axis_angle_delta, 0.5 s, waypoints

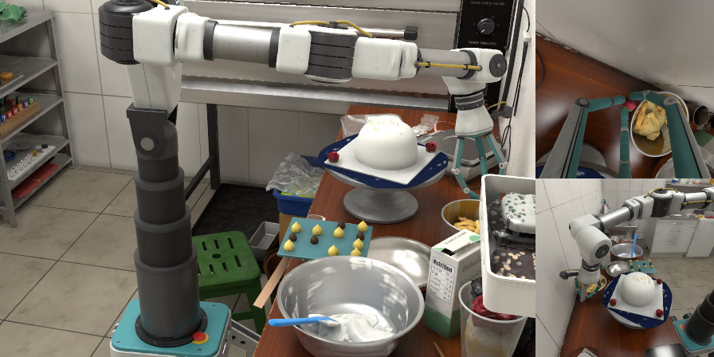R 767 -53 879, 26 -18 -95, -23 -97 12, 14, tips 0 -5 199, 15 8 200, -16 9 200. Base. Camera 475 -1476 1628, -12 88 -46, 99 13 -1

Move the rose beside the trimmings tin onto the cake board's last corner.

position: -0.9 -0.6 10.5; rotation: -0.01 0.31 0.95 1.3; gripper: 0.0; thumb: 0.0 0.1 0.0; index: -0.6 -0.2 -0.1; middle: 0.8 -0.2 -0.2
base: 0.0 0.0 0.0
